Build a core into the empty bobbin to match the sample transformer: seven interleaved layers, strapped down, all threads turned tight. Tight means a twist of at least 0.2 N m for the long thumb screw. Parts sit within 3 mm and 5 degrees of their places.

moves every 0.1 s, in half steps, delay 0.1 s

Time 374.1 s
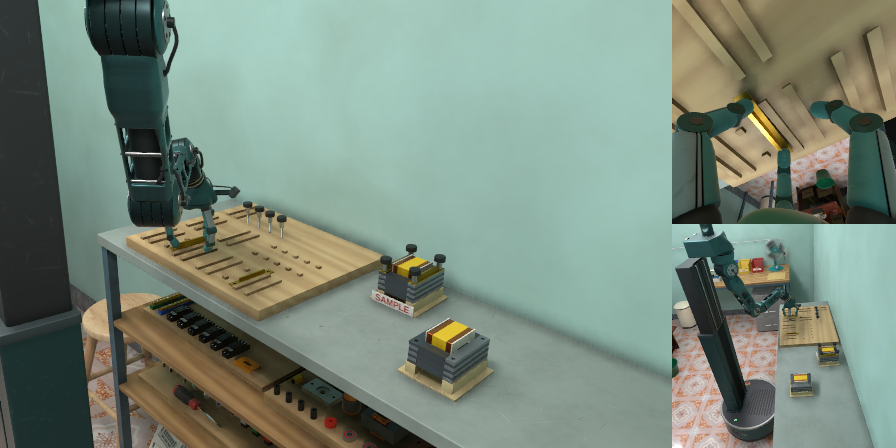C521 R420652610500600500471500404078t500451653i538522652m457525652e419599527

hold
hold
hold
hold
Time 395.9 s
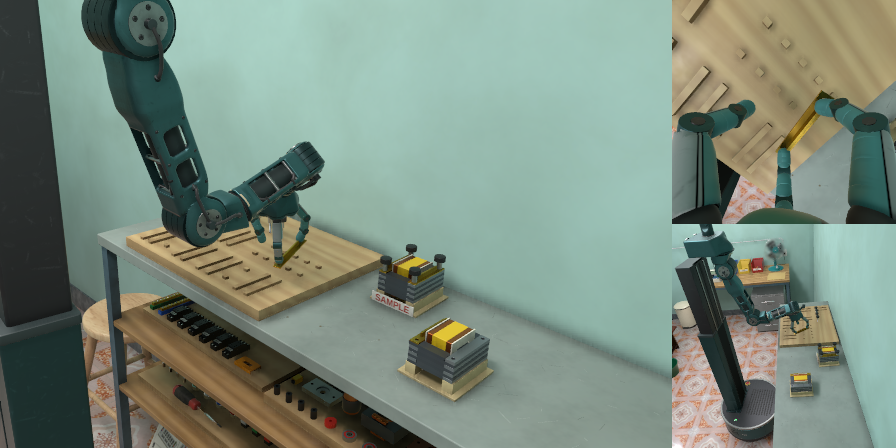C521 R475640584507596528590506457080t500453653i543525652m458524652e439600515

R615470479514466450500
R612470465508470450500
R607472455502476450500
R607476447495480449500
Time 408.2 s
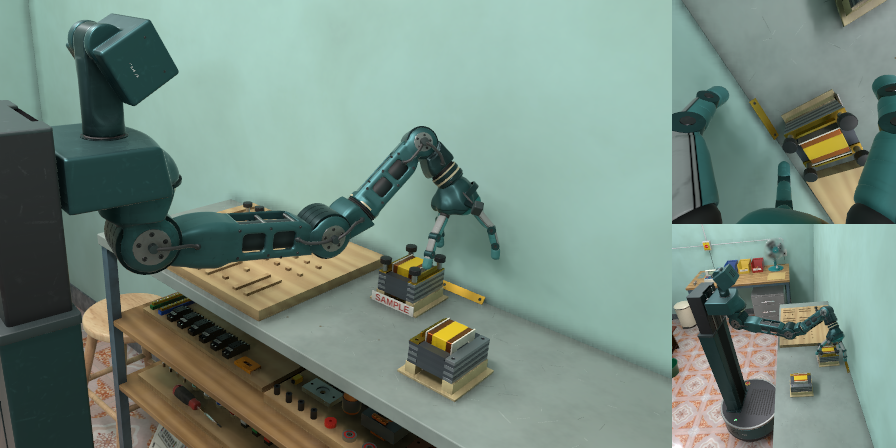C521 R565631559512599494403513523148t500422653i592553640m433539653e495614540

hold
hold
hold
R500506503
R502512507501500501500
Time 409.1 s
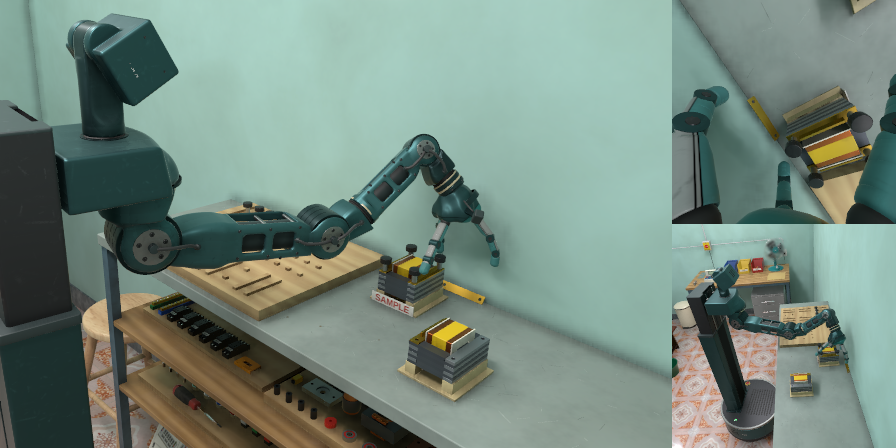C521 R567637562510599495403511523148t500422653i600558634m433539653e494615540

R508548524503500503500
R508546521503500503500
R505546518
R502542515
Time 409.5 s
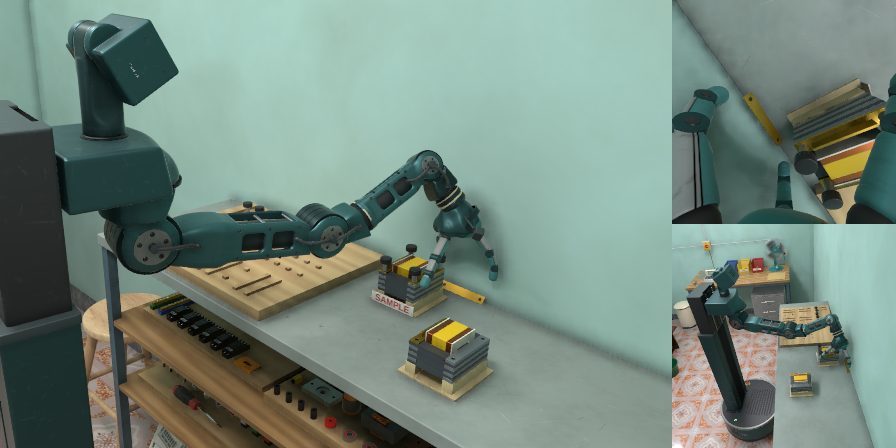C521 R568647567508600497403508523148t500422653i600558634m433539653e494615541

R500540511
R500534508
R500528503
R501522501
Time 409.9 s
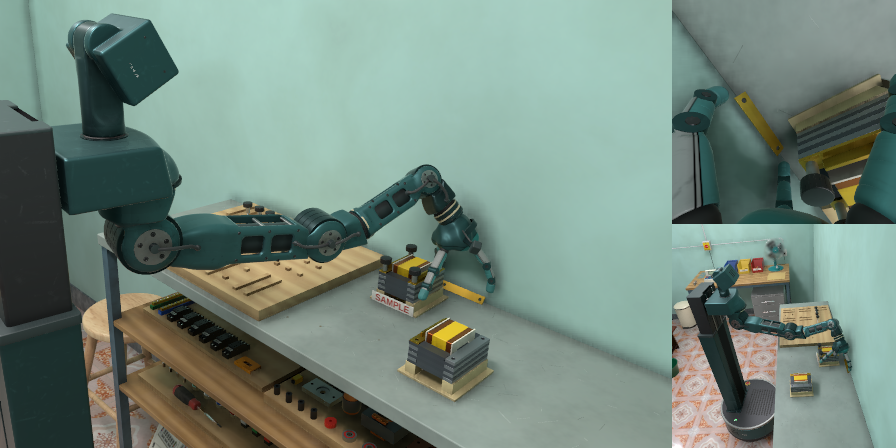C521 R568655569508600497403509523148t500422653i600558634m433539653e493618542

R501520501
R500516500
R500510500
R500506500
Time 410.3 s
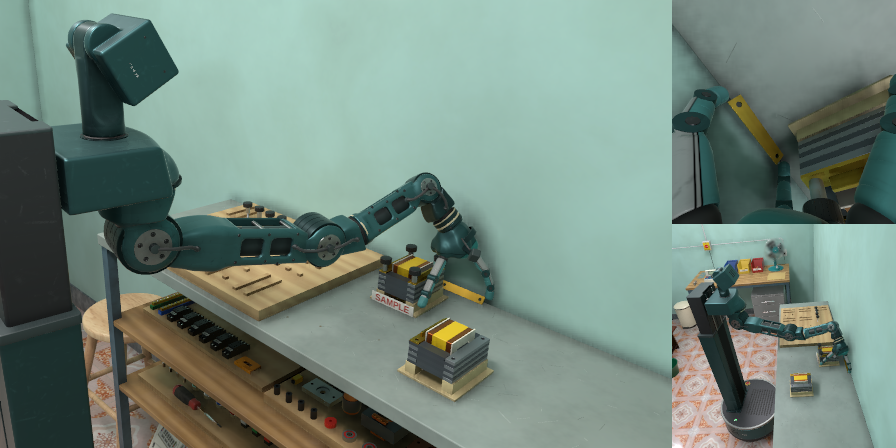C521 R568659569508600497403509523148t500422653i600558634m433539653e492620542

hold
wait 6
R501500499
R503500497
R505500494
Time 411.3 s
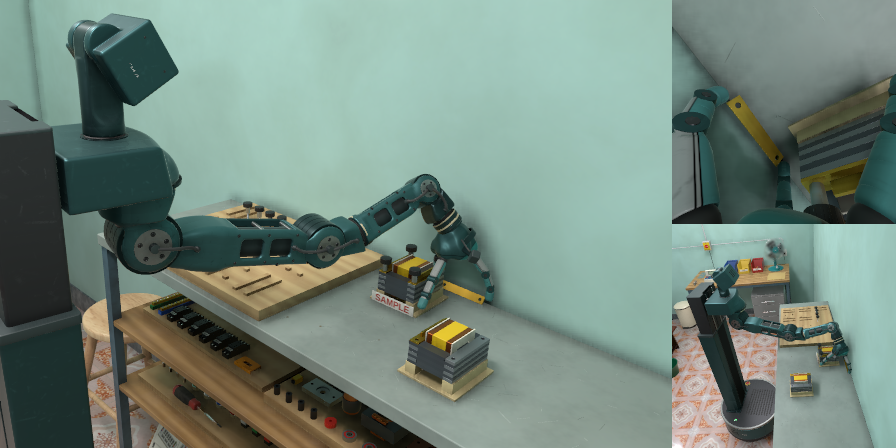C521 R569660569508600497403509523148t500422653i600558634m433539653e492621541

R510500493501500501500
R512500490
R514502485503500500500
R515504484506500500500
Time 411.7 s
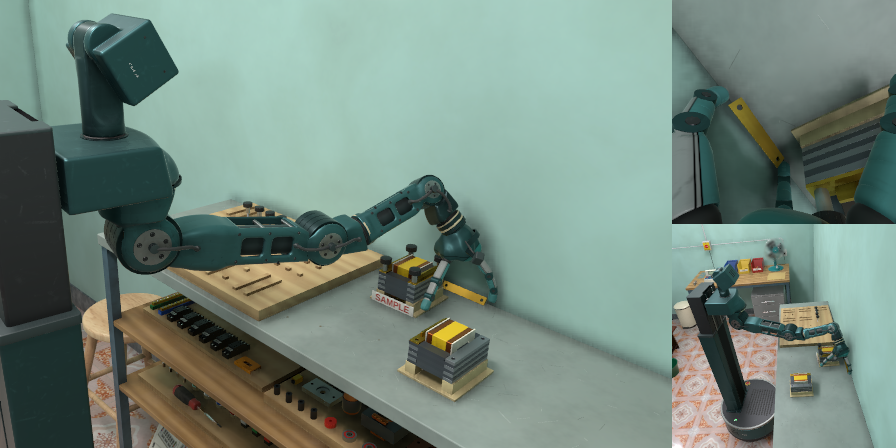C521 R570660568508600497403508523148t500422653i600558634m433539653e494618540

R516506482507500501500
R516506482507500501500
R516506482508500500500
R515506484507500501500
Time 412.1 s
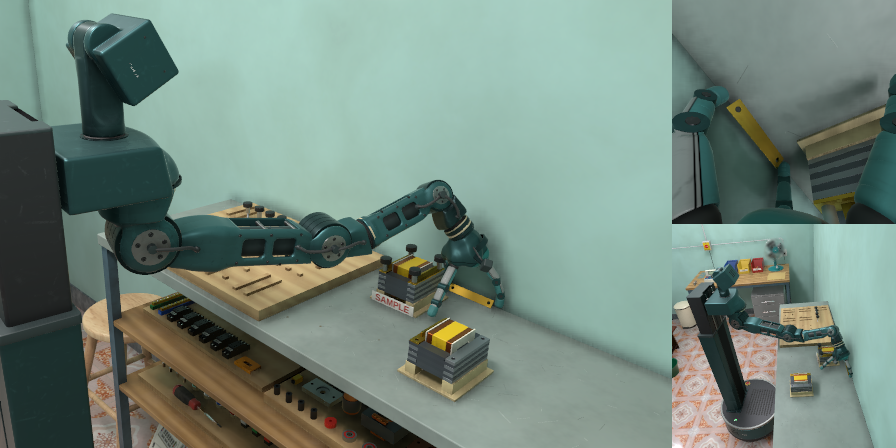C521 R574661564507600502403507523148t500422653i600558634m432539652e496618537

R514504485506500500500
R512502490506500500500
R507504493
hold
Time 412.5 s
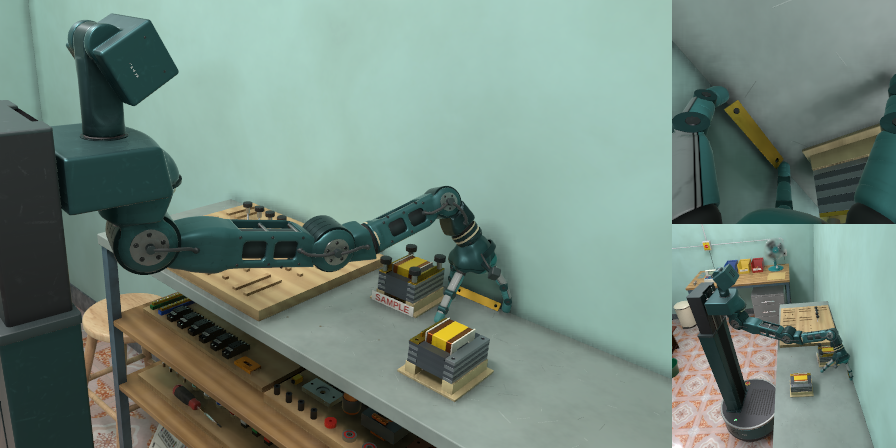C521 R577662562507600507403505523148t500422653i600558634m432539652e497618534

hold
hold
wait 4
R500500503
R500500503500502500500
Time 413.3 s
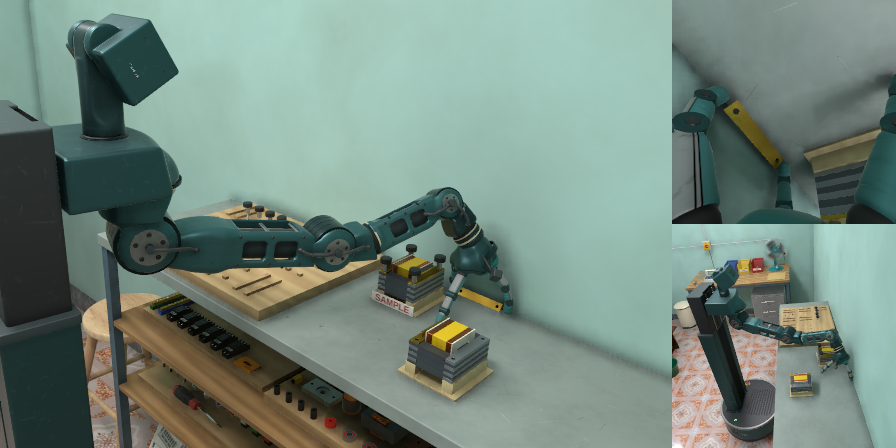C521 R577662561507600507403505523148t500422653i600558634m432539652e497618533

R500502506
R500502506
hold
R500500503
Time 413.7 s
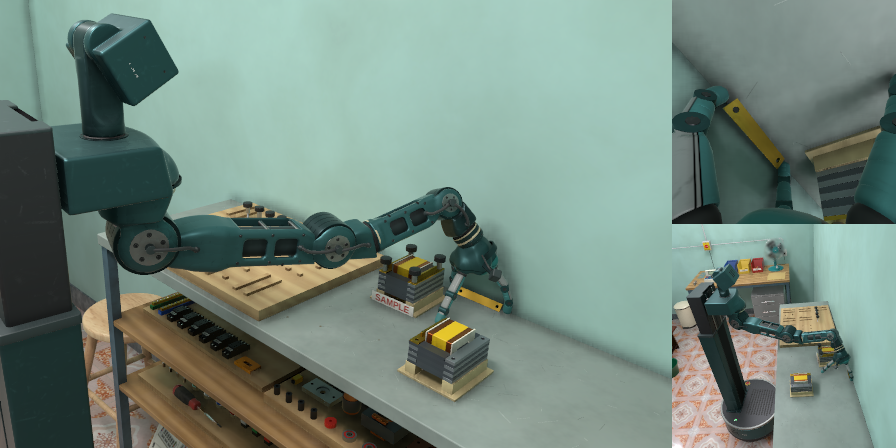C521 R577663562507600507403505524148t500422653i600558634m432539652e497617534

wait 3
Rt500500499m506497500
hold
Rm505497500
Rt500502500m505497500
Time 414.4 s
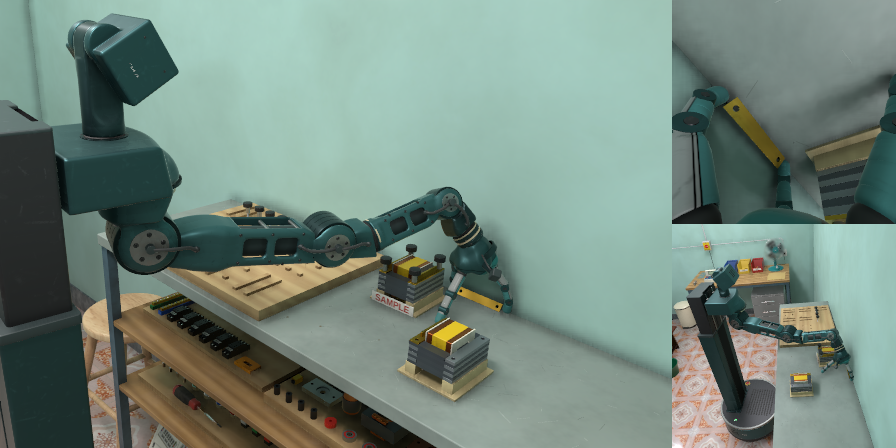C521 R577663562507600507403505524148t500422652i600558634m436537652e497616534

R500502500m506496500
Rt500502500m507496500
Rt500498499
Rt500495497m505497502
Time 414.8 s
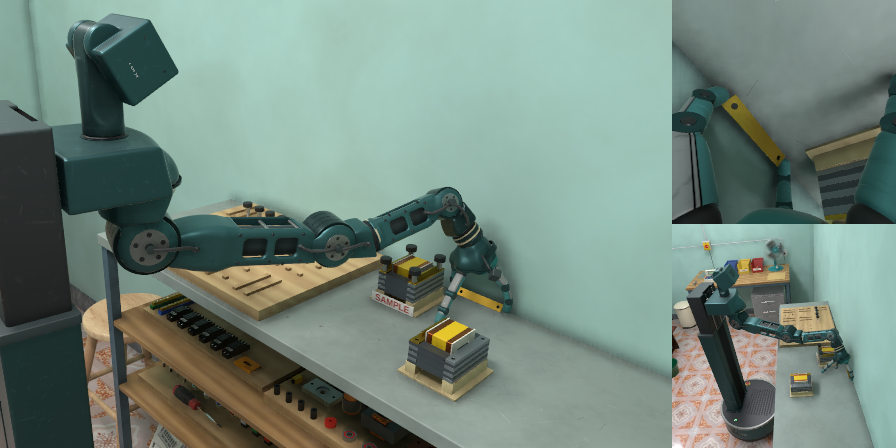C521 R577663563507600507403505524148t500423652i600558634m439535652e497616534

Rt500494496
Rt500495496m503499503
Rt500498498m501499503
Rm500500502
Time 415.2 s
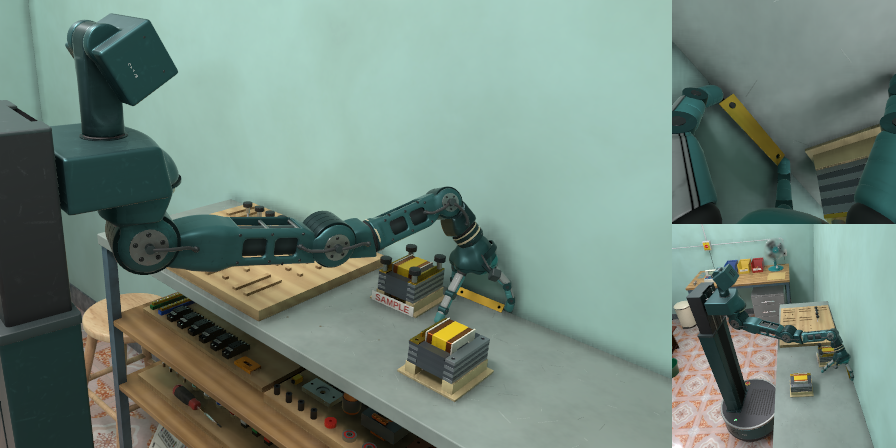C521 R577662562507599508403505525148t500418648i600558634m440535653e497616534

Rm499501501
Rm498501498
Rt500499499m496502496
Rm494504495
R500502503t500499499m494504495
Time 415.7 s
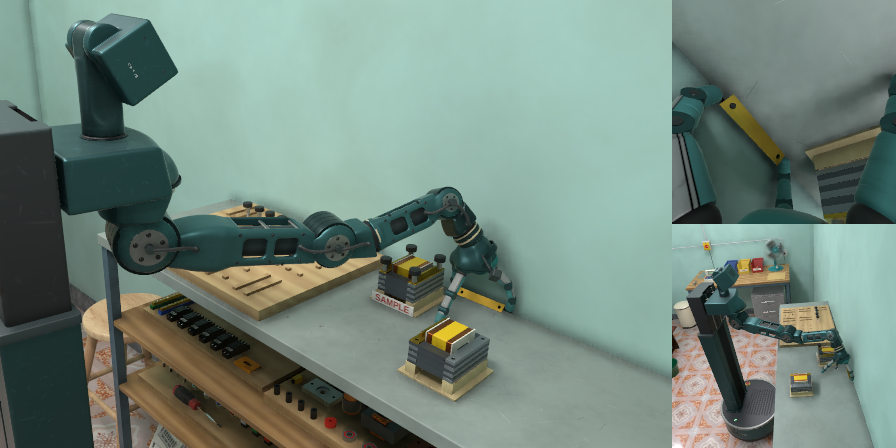C521 R577662562507599508403505524148t500417647i600558634m439535653e497617534

Rt500499499m498501499
Rm503498502
hold
R501498501m504498502
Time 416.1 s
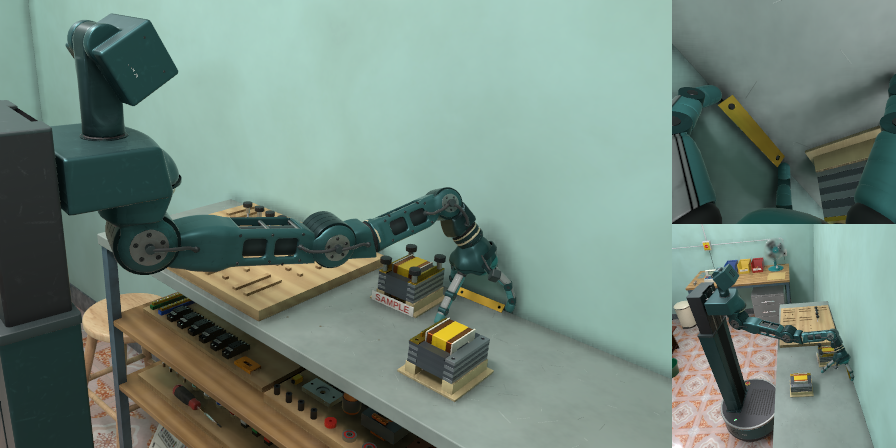C521 R577663562507600507403505525148t500417646i600558634m434538650e497617534

R503498500m503498502
R504496498m505497503
R504496498m507496503
R504496498m507496502
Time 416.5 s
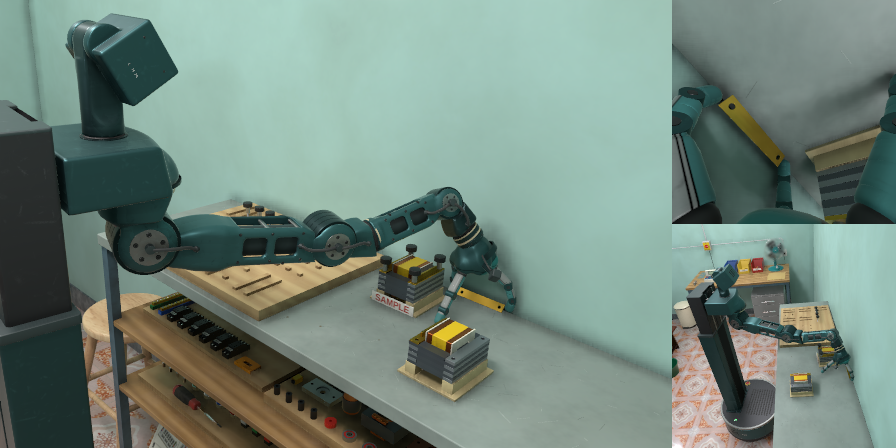C521 R577663562507600507403505525148t500418647i600558634m437536653e497616534

R504498498m506496501
Rm504498499
Rm500500498
Rm496502497
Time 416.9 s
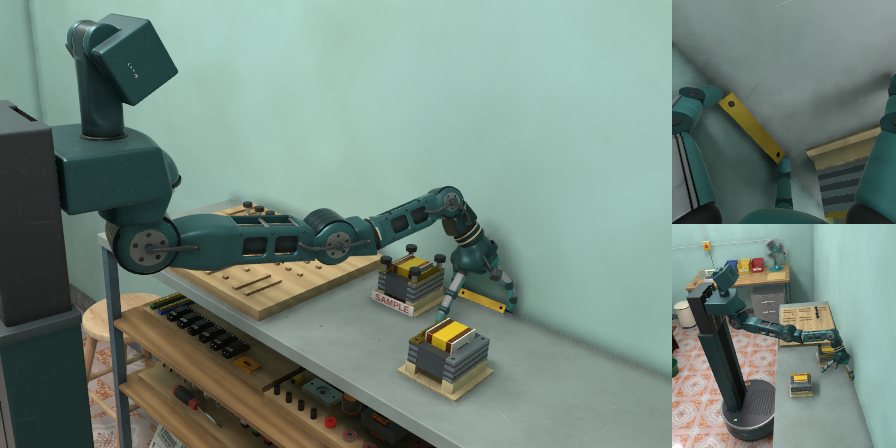C521 R577662562507600507403505525148t500418647i600558634m442533654e498615534

Rm492504497
Rt500510503m494503499
Rt500514504m498501501
R500500500m502499502
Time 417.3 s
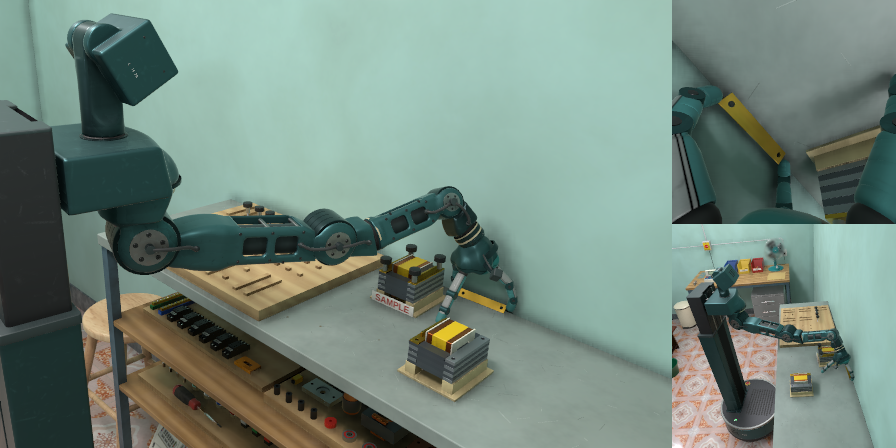C521 R578662562507600507403505525148t500419647i600558634m437536651e498615534

Rt500508502
Rt500507501m507496502
Rt500509502m511494503
Rm515491503
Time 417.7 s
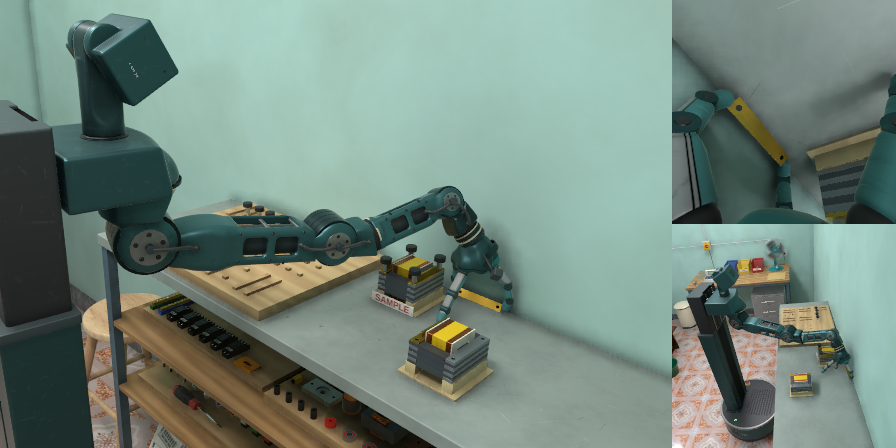C521 R578662562507599507403505524148t500429651i600558634m435537652e498615534

Rm518490503
Rm518490503
hold
hold
hold
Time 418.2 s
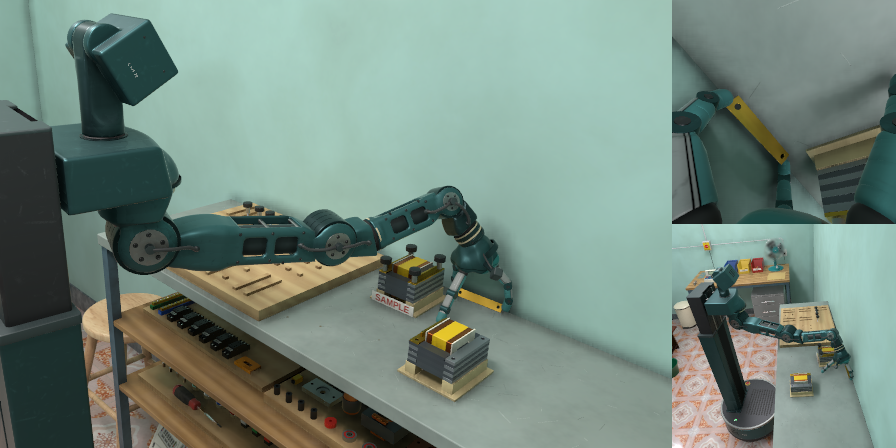C521 R578662562507599507403505524148t500428651i600558634m438536653e498616534

hold
Rm487507496
Rm484509496
Rm482510496
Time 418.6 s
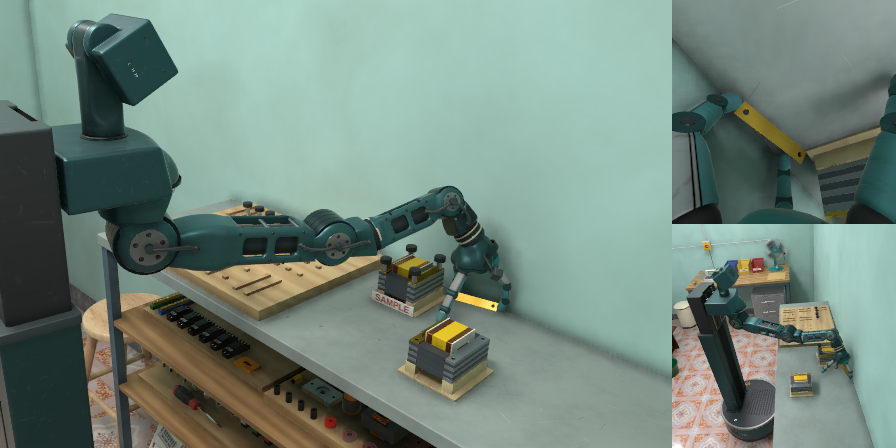C521 R578662562507600507403505524145t500437652i600558634m444533654e498615534

Rm493504498
Rt500502500m502499501
Rm506497501
Rm506497501
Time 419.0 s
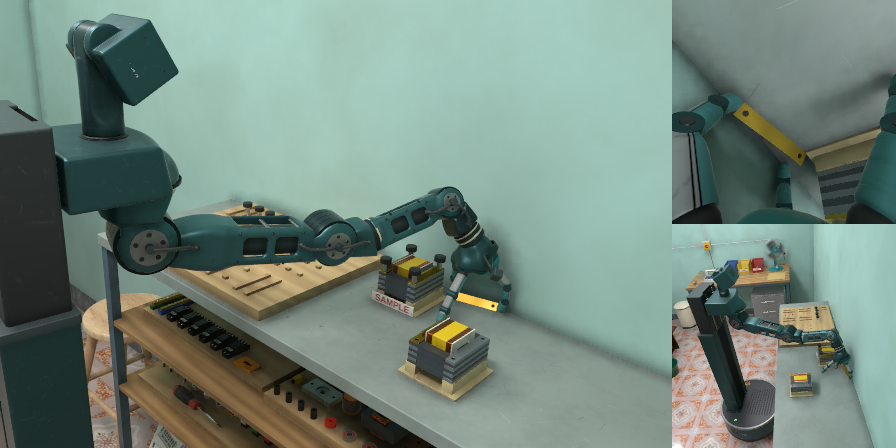C521 R578662562507600507403505524148t500438652i600558634m434538651e498615534

R501498499m504498501
hold
R500498500
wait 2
R500496500
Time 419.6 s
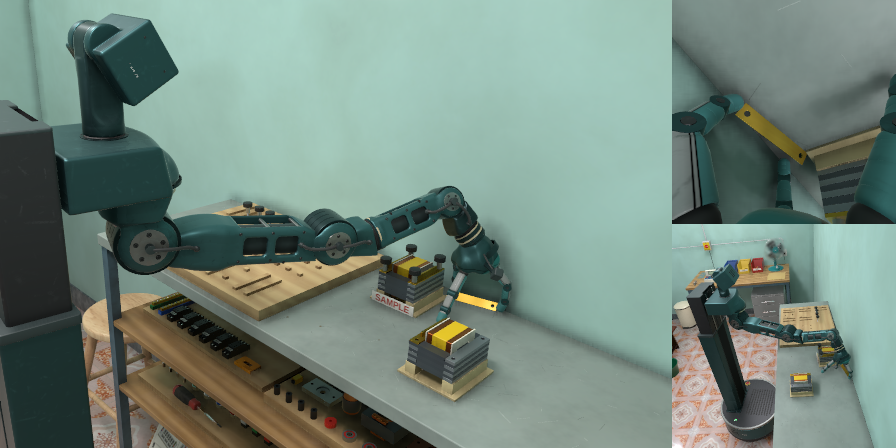C521 R578662562507600507403505524147t500439652i600558634m439535653e498615534

R499492499
R497488494499494501500
R496486493496488502500
R497490494496490502500
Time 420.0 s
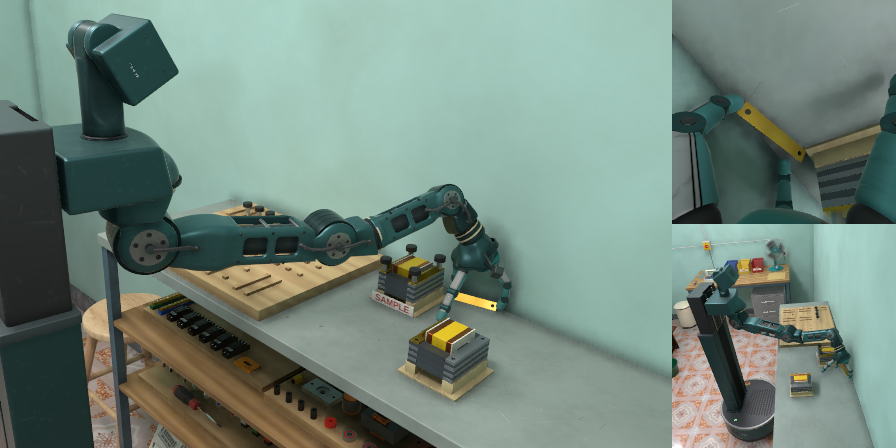C521 R577660561506600507403505523147t500439652i600558634m439535653e498615534

hold
hold
hold
hold
R494492495496488504500t500482501i470483518m493504500
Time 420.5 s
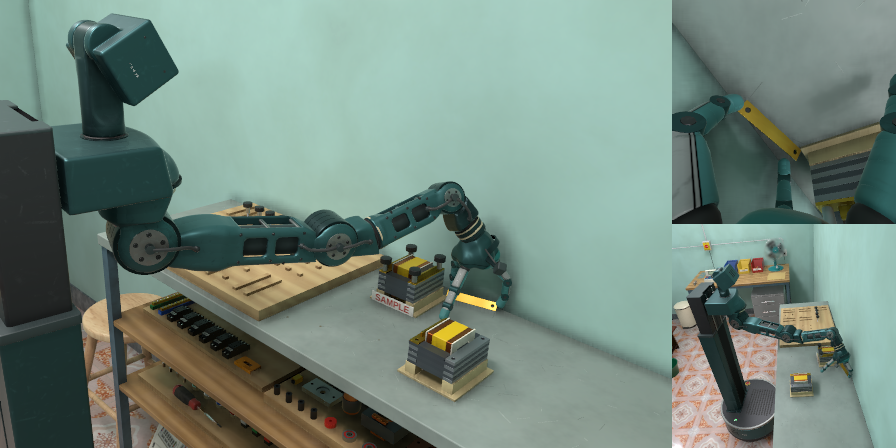C521 R577659561506600505402505518147t500439652i600558634m439535653e498615533

R491486489493476507500i468482519
R493486490495476506500t500486500m495503500
R494492495496484504500
R497496497497492503500i496498501
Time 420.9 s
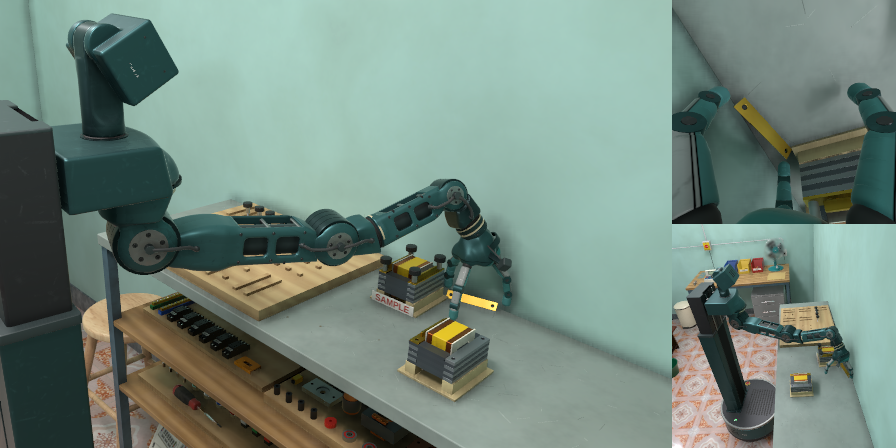C521 R576657559502600502400501506142t500422653i572541652m432539653e499615532

hold
hold
hold
hold
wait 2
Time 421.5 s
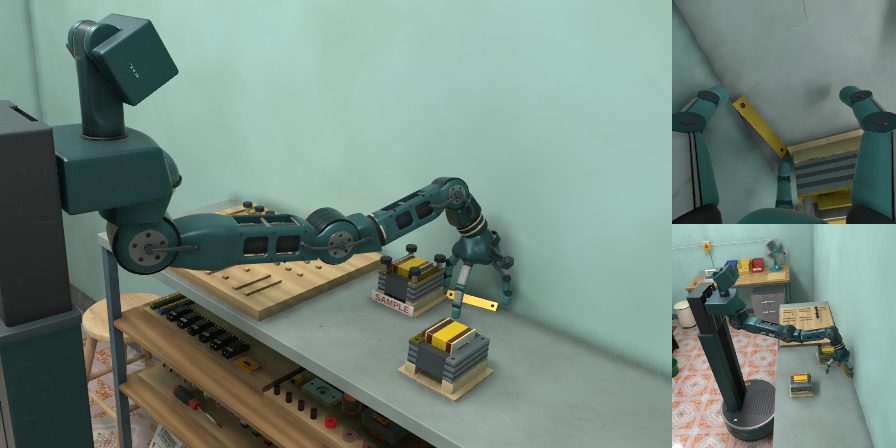C521 R575657558500600501400500502140t500422653i568539653m432539653e499614532

hold
hold
R500502500
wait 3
R499502501
R500506503500498500500
R501512501
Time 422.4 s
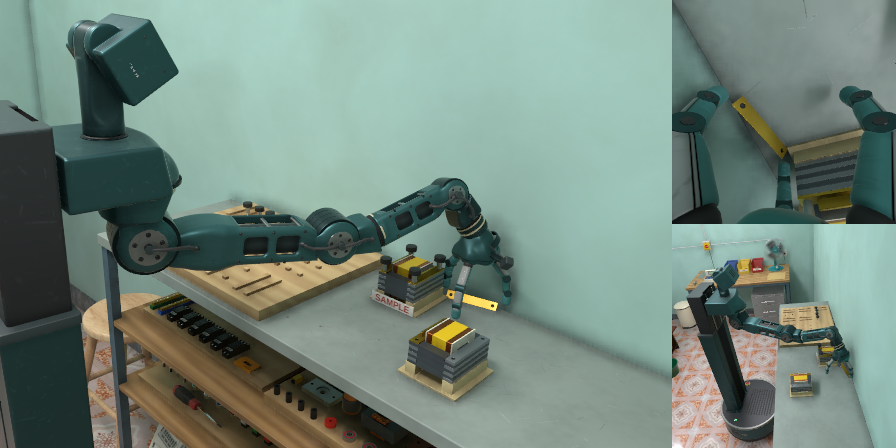C521 R575657558500600501400500502140t500422653i568539653m432539653e499614532

R501514501
R501516501
R501514501499498499500
R501510501
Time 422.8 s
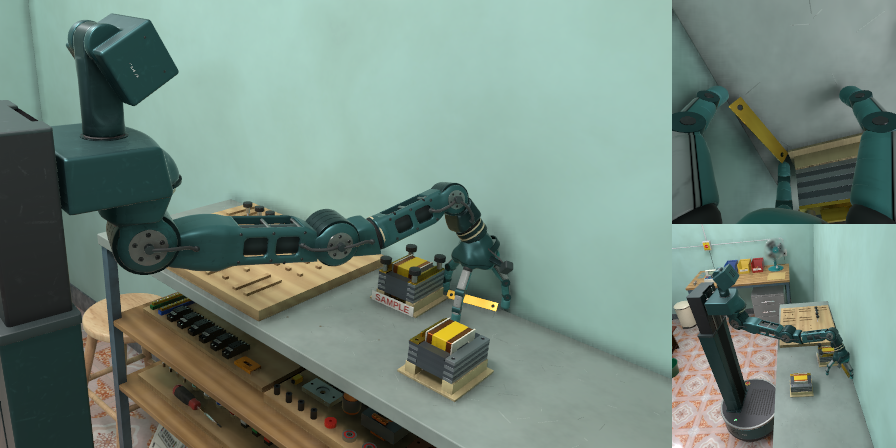C521 R575660559500600501400500501140t500422653i568539653m432539653e499615532

hold
R500502500
hold
Rt500499499
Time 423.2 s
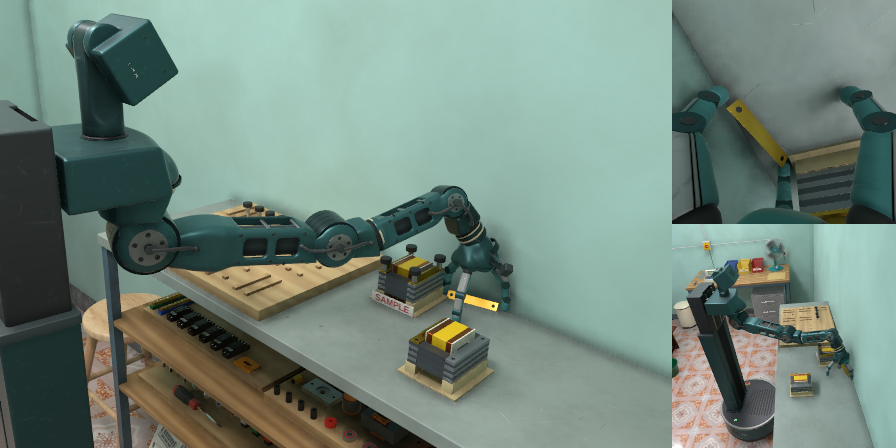C521 R576661559501600500400501500140t500422653i568539653m432539653e498616532

hold
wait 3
Rt500505500i496498500m504498500
hold
Ri496498500m504498500
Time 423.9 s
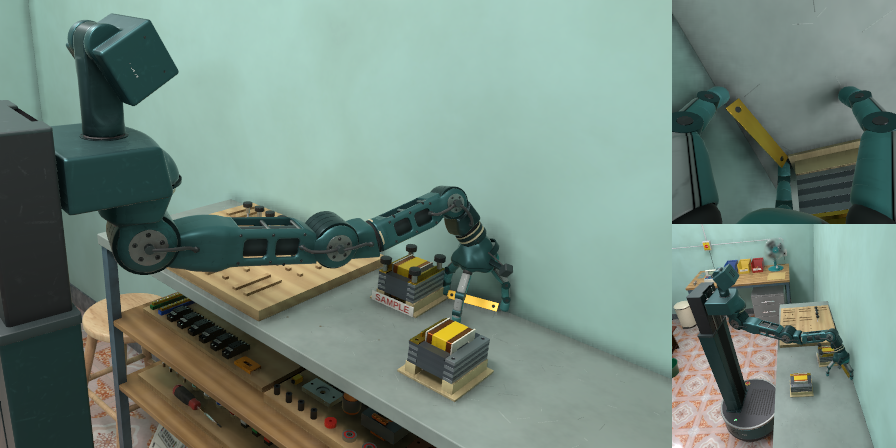C521 R576661559501600500400501500135t500425652i566538653m434538653e498616532

Rt500502500i496498500m504498500
Rt500500501i498499501m503498501
Rt500504502i494496502m507496502
hold
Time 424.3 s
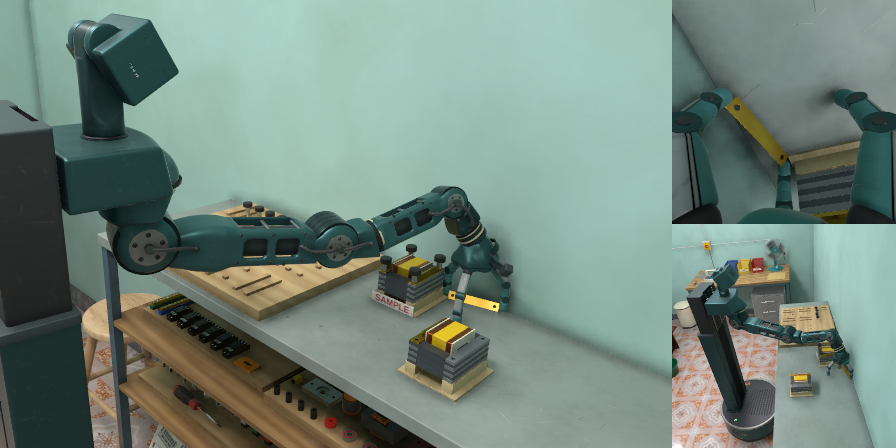C521 R576661559501600500400501500129t500426653i562536653m436537653e498616532

Rt500506501i493496501m507496501
Ri496497500m507496501
Rt500506501i498498500m507495501
Rm507495501
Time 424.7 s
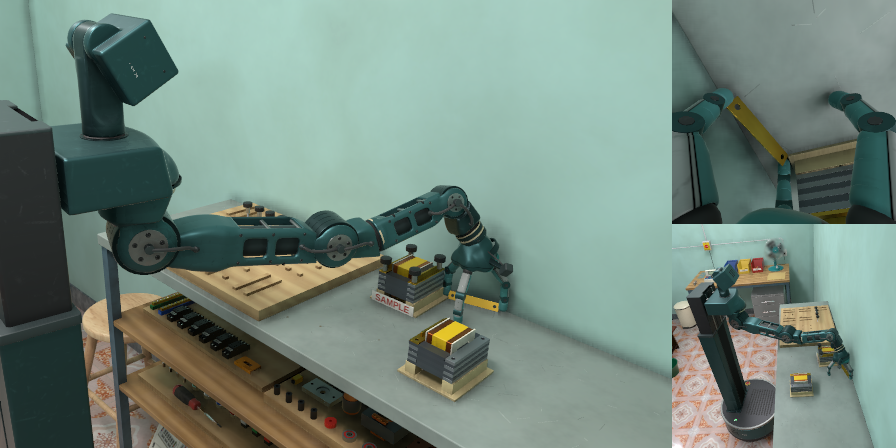C521 R576661559501600500400501500124t500427653i557533654m437536653e498615532

hold
Ri500499500m507494501
Rt500506500m507494501
Ri500499500m506494502
Ri500499500m506494502
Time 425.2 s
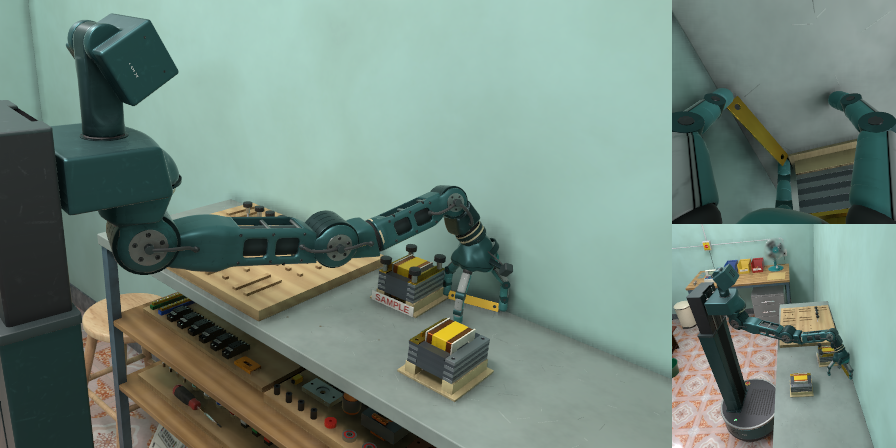C521 R576661559501600500400501500124t500427653i557533654m438536653e498616532

Rt500505501i500499500m506493501
Ri500499500m506493501
R500500500i500498500m506493501
R500498500503500500500t500506501i501499500m505493501
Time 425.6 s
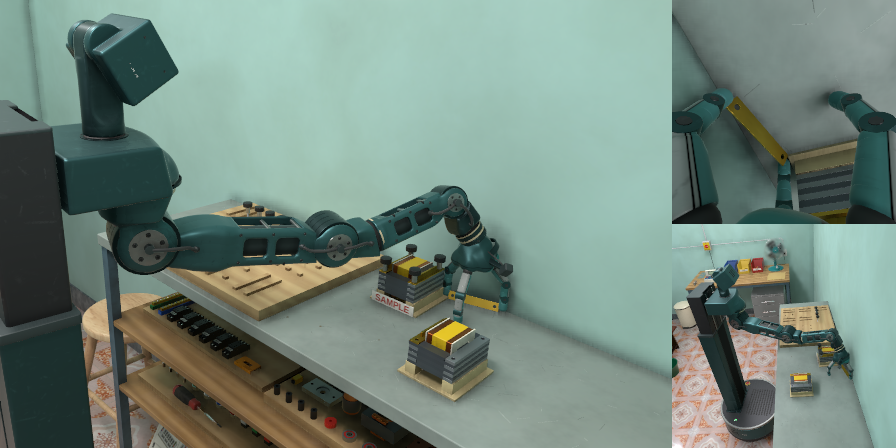C521 R576661559501600500400501500124t500427653i557533654m438536653e498615532

R501494499i501499500m505493501
R501488496501502499500i501499500m505492501
R502488489501504499500t500507500i495497500m506493500
R505492483501504499500t500503500i496498500m504498500
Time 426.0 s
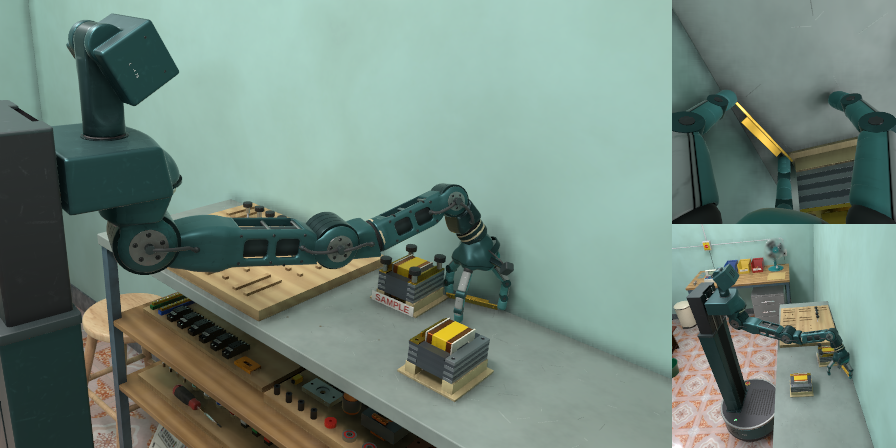C521 R576660558501600501400501502116t500432653i557533654m443533654e499616532

R508496477503508500500t500497499i505503499m495503499
R506498476503514500500i507504499
R499498475501524499500
R497498483500522497500
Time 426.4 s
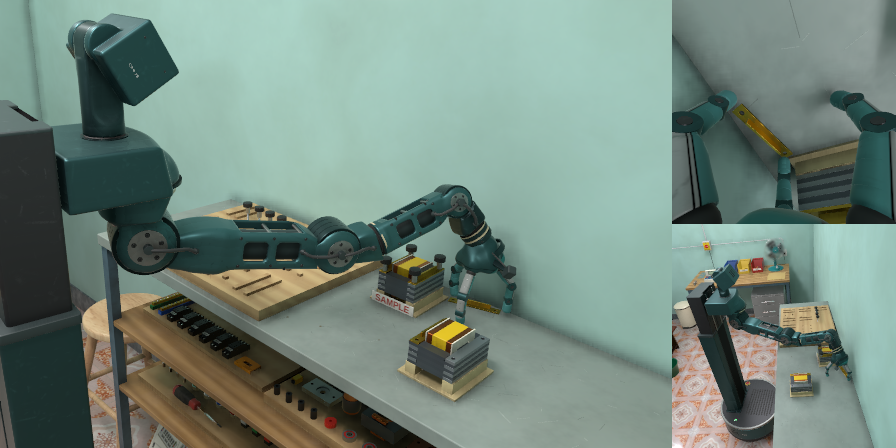C521 R577659554502600503401501510121t500431653i560534653m440535653e499617529

hold
hold
R497500497500506500500
R482498481501538501500
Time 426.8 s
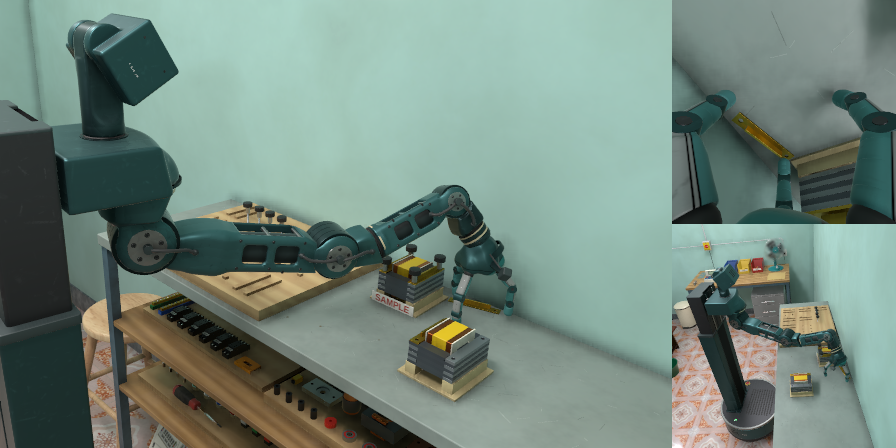C521 R577659552503600503402503518123t500430652i561535653m439535653e499620529

R468498467500568503500
R463500466497568503500
R465500473497556503500
R467502477499546504500
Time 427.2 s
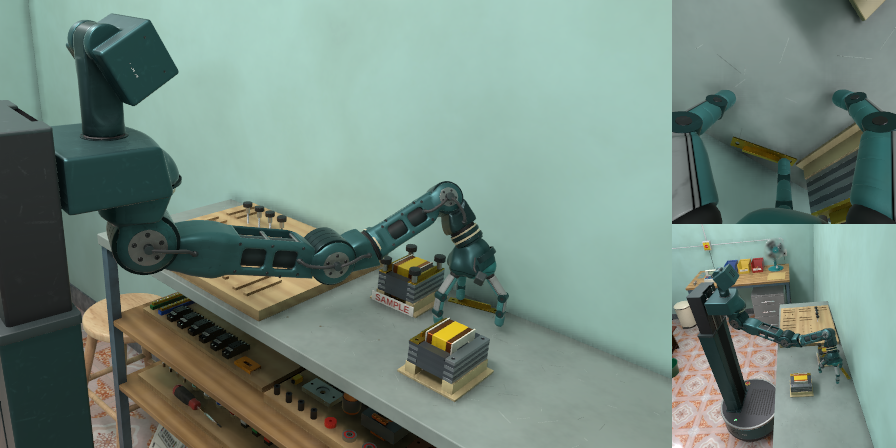C521 R570658546503600501417502556123t500430652i561535653m439535653e498623530

R468504479499540504500
R468504479497534503500
R471506481497530503500
R478508485499522504500
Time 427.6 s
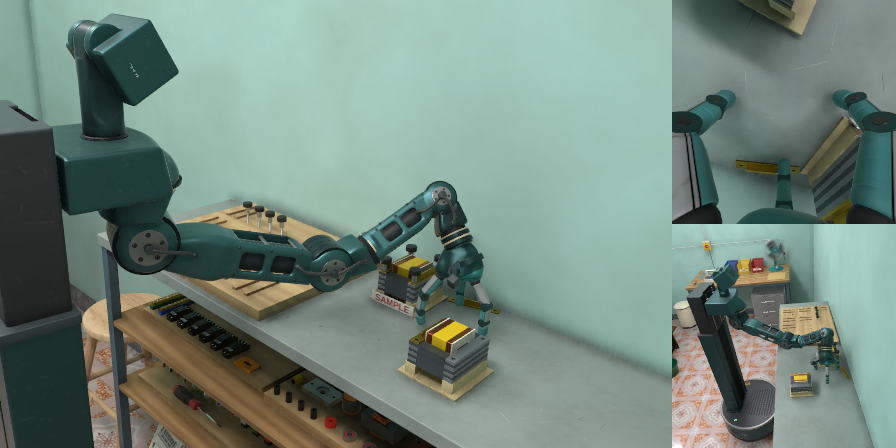C521 R564659541501600500437501577123t500430652i561535653m439535653e496627530

R487508491500512503500
R494508495
R499508499
hold
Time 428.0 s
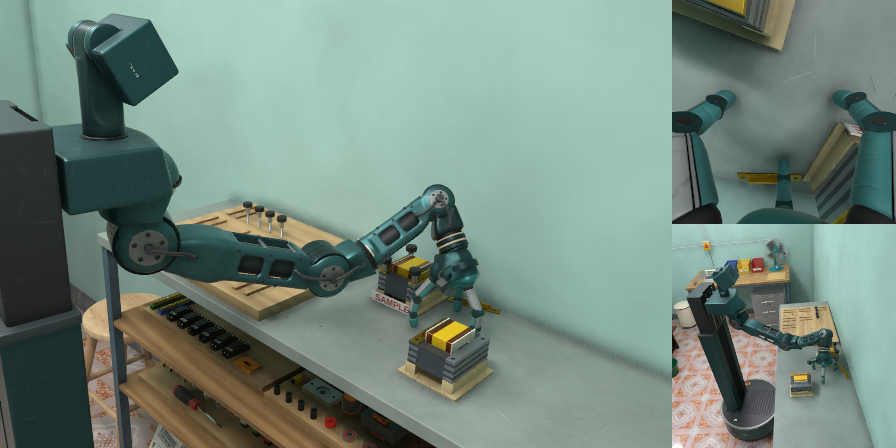C521 R561661540500600500443500582123t500430652i561535653m439535653e496630530

hold
hold
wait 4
R500494500t500495500i504503500m496502500
R503486500t500490500i509505500m491505500
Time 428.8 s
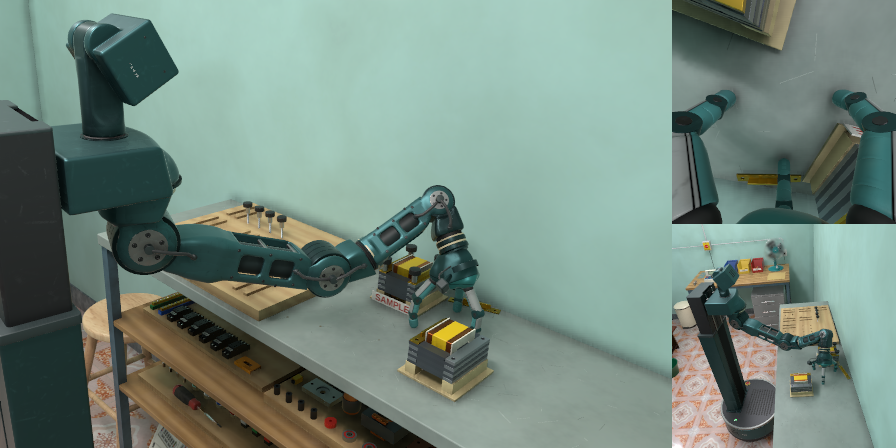C521 R561661540500600500443500582124t500430652i561535653m439535653e496630530

R507478501497498497500
R514474505496494493500
R527474512494488489500t500498500
R539476514491482483500
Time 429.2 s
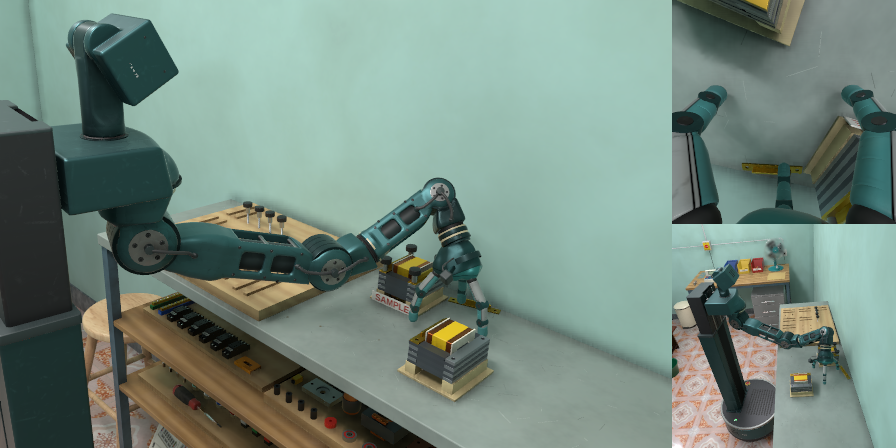C521 R564657540503600498441503580144t500420652i570540653m430540652e496627531

R549480518488476481500
R555484521487474479500
R552486518485476481500
R544490517487478482500
